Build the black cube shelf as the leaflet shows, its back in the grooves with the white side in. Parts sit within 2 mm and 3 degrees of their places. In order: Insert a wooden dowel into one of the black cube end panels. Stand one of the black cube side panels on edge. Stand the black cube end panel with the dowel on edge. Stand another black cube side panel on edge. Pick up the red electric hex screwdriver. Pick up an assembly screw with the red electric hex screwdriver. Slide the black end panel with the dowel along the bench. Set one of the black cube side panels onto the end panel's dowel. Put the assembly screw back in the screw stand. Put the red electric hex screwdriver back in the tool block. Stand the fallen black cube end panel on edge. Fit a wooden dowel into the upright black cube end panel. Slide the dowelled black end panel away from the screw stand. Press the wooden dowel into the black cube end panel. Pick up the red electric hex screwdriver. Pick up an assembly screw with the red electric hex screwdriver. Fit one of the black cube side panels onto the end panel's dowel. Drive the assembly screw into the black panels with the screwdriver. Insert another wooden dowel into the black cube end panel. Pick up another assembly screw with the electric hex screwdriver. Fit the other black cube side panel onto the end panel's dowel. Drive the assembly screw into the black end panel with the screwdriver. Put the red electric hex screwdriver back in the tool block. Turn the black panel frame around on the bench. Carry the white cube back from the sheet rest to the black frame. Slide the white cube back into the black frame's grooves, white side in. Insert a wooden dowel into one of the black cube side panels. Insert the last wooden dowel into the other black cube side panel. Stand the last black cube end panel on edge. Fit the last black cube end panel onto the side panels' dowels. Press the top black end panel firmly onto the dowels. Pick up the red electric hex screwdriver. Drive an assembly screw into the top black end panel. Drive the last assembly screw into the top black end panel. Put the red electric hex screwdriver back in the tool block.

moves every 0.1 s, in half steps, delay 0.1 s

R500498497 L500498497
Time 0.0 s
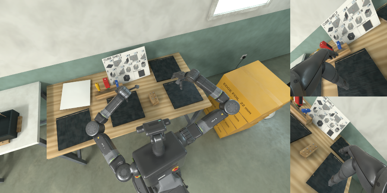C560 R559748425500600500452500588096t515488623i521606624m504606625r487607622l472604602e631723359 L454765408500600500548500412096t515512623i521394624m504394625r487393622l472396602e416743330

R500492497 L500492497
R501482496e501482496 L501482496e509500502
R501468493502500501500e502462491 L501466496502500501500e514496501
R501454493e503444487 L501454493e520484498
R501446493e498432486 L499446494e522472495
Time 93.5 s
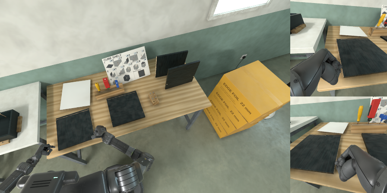C560 R393808343437577490481497598000t521544581i518548625m506544574r490541566l478539560e498776285 L316808315554577534550504413000t521456580i517452625m506456575r490460566l478462560e295731212

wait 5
R502510501 L501508498
R502522501 L501520498498502499500
R503536500 L501534498
R503540500 L500540503
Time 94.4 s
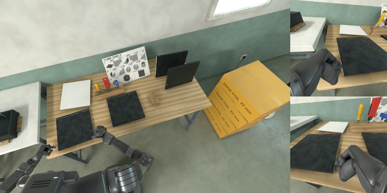C560 R393810343437577490481497598000t521544581i518548625m506544574r490541566l478539560e497776285 L316810314554577534550503413000t521456580i517452625m506456575r490460566l478462560e295731213

R498540499502498501500 L506540502
R494530498 L510530503
R491516495 L513516503
R488506496 L515506504
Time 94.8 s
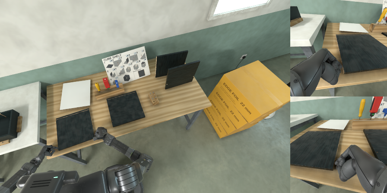C560 R392818343436577490480496598000t521544581i518548625m506544574r490541566l478539560e496777283 L317818315555577533549503413000t521456580i517452625m506456575r490460566l478462560e296734217

R493500497
L510500503501500498500
Ri499501500
hold
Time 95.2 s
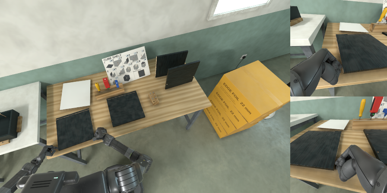C560 R392818343437577491481496598000t521544581i517548624m506544574r490541566l478539560e495778283 L317818315554577534550503413000t521456580i517452625m506456575r490460566l478462560e297736216

hold
R494500495499500502500i499502501 L512500504
R489500494 L516500505
R488500493 L518500507
R485502493 L521500506
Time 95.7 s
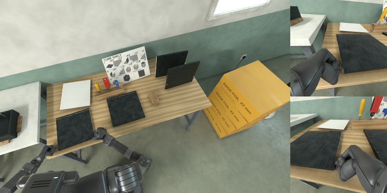C560 R392818343437577491481496598000t521544581i517548625m506544574r490541566l478539560e494778283 L317818315554577534550504413000t521456580i517452625m506456575r490460566l478462560e297736216

Li500501500
hold
R486502492i500499500
hold
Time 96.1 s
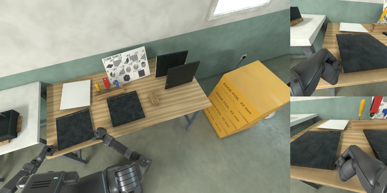C560 R391818343437577492481495598000t521544581i517549625m506544574r490541566l478539560e494778282 L317818315553577534550504414000t521456580i517451625m506456575r490460566l478462560e297737215

Li500503499
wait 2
R488484490 L521484506i500503499
R489466488 L522466505i500504499
R489438488 L520438504
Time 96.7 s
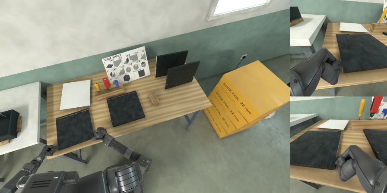C560 R391818343437577491481496598000t521544581i517549625m506544574r490541566l478539560e494778282 L317818315553577534550503414000t521456580i517450625m506456575r490460566l478462560e297737215

R489422488i500498499 L520422501i501505498
R489412491i500497499 L519412502i501506498
R488410493 L519412502i501506498
R488410496e496490530 L518412507
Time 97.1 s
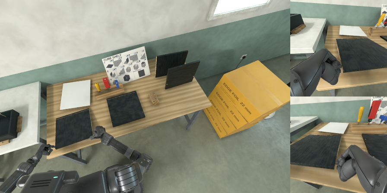C560 R391806342437578491482496598000t521544581i517550625m506544574r490541566l478539560e495777284 L317806314553578534550503414000t521456580i517449625m506456575r490460566l478462560e296732209

R487408497 L517412508i501507498
R487408500i501496499 L514412511i501508497
R486410504 L514412514i501509497
R485412509i501495498 L511414519i501506498
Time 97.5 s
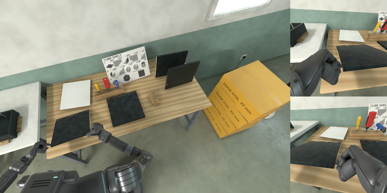C560 R391790343437578491482496598000t521544581i517550625m506544574r490541566l478539560e495775289 L317790315553578534550503414000t521456580i517452625m506456575r490460566l478462560e293723207

R483412512 L510414523
R481416518 L506416531
R480418522i501493498 L505418535
R476424530e463470555 L502422542
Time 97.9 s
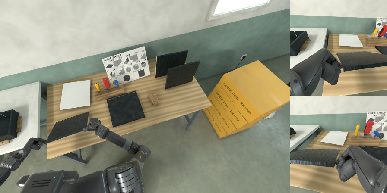C560 R390775347437577492482496598000t521544581i517551625m506544574r490541566l478539560e491772297 L316775318553577534550503414000t521456580i517453624m506456575r490460566l478462560e292716207

R473430537i501492497 L500430551i500503499
R468440549i501491497 L495438560
R466450555 L493450569
R465458559i501492497 L492458573
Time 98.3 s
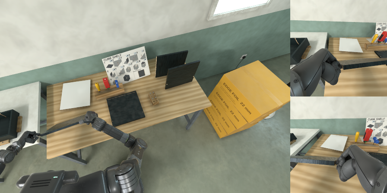C560 R386763355437577491482496598000t521544581i517549625m506544574r490541566l478539560e485766307 L312763327554577534550503414000t521456580i517453624m506456575r490460566l478462560e291718212

R465464562 L493464576i500502499
R467470553i501495498 L497472567
R472476541 L501478552
R479484519 L509486533
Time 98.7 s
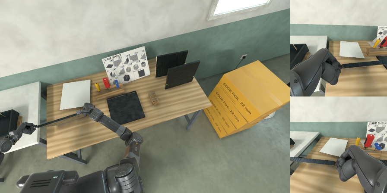C560 R382757368437577491481496598000t521544581i518544623m506544574r490541566l478539560e478760315 L308756340554577534550503413000t521456580i518455624m506456575r490460566l478462560e292724223

Li500502499
Ri500498499
R489496488i500499500 Li500499500
Li500498500
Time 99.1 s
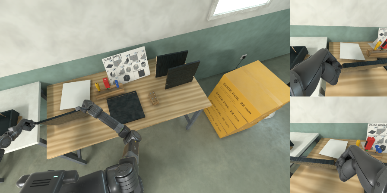C560 R381755372437577491481496598000t521544581i518544623m506544574r490541566l478539560e476758317 L306755344554577534550503414000t521456580i518455623m506456575r490460566l478462560e293726227

Ri500499500
Ri500501500 Li500498501
Ri500502501 Li500500499
Ri500501500 Li500498500
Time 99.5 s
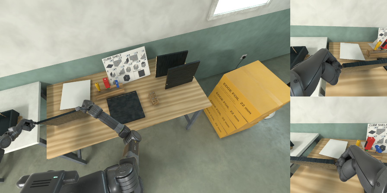C560 R381755372437577491482496598000t521544580i518545624m506544574r490541566l478539560e476758317 L306755344554577534550504414000t521456580i517454624m506456575r490460566l478462560e293726227

L517500504
Ri500501501 Li499494502
R488498490i500501500 Li500499501
R485498496497498500500i500502501 L515500507498502499500i499494502
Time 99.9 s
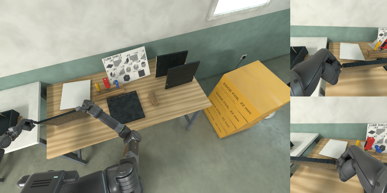C560 R381755372437577492482496598000t521544580i517546624m506544574r490541566l478539560e476758317 L306755344554577534550504414000t521456580i517452624m506456575r490460566l478462560e293726227

R482496506494498501500 L511498519495502496500i500501500
R478494518490498500500i500502501 L505496532491502495500i499498501
R473492530487498497500i500499500 L502494545488502493500i500503499
R470492537484496495500e463454537 L499492553485502493500i500501500
